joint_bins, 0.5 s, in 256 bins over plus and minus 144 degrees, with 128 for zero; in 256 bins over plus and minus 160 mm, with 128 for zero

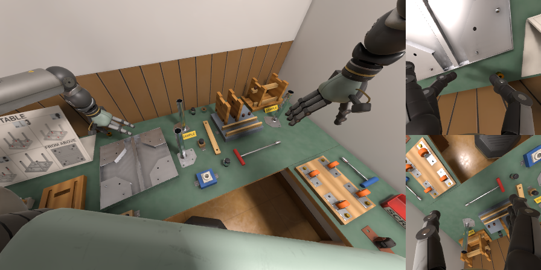R joints -26 138 36 110 -72 39 53, 479 -316 345, 0 0 -100, 0 100 0, 126, tips 0 -75 145, 23 74 147, 0 74 147, -23 74 147. L joints 108 70 -121 87 -72 4 24, 518 525 114, 10 1 -100, -12 99 0, 62, tips 0 40 145, 23 -102 129, 0 -40 146, -23 -102 129. Torso joints 700. Base. Camera 129 10 659, 61 7 -79, 11 -99 0

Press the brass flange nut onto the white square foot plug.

128 128 128 128 128 128 128 255 128 128 128 128 128 128 128 128 128 128 128 128 123 121 125 105 132 136 124 127 128 128 128 128 128 128 128 128 128 128 128 128 127 128 128 128
